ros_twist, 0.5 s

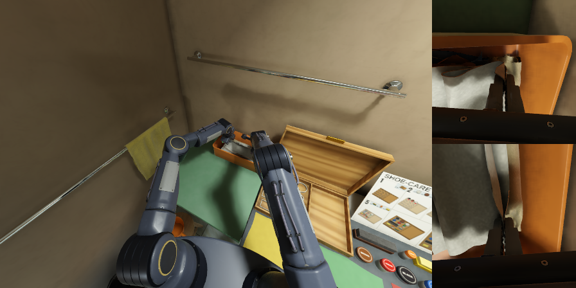R 718 -75 55, 46 -13 -88, 85 -23 48, 3. L 767 111 54, 47 -13 -87, 84 -23 49, 3. Base. Head 15 45. Camera 54 22 736, 68 18 -71, 26 -97 0

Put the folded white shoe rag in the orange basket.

right_twist: {linear: {x: 0.001, y: -0.001, z: 0.004}, angular: {x: -0.01, y: -0.03, z: 0.00}}
right_gripper: {position: 0.018}
left_twist: {linear: {x: 0.001, y: -0.001, z: 0.004}, angular: {x: 0.00, y: -0.01, z: 0.00}}
left_gripper: {position: 0.013}
cmd_vel: {linear: {x: 0.000, y: 0.000}, angular: {z: 0.000}}
head: {pan: 0.00, tilt: 0.00}
